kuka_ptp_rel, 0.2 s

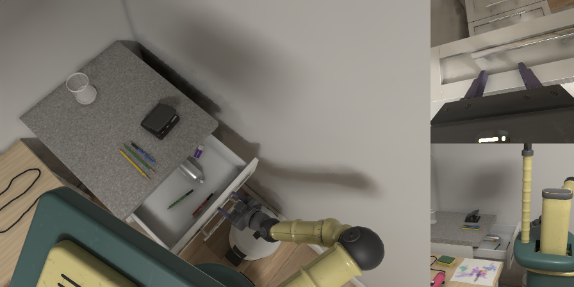R joints 19 68 36 135 128 24 136, 365 247 76, 0 79 -62, -100 0 0, 68. Torso joints 663. Camera 144 114 1274, 28 25 -93, 67 -74 0

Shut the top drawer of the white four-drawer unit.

PTP_REL {A1 -8.32, A2 -0.24, A3 0.38, A4 -2.72, A5 7.00, A6 2.44, A7 0.05}
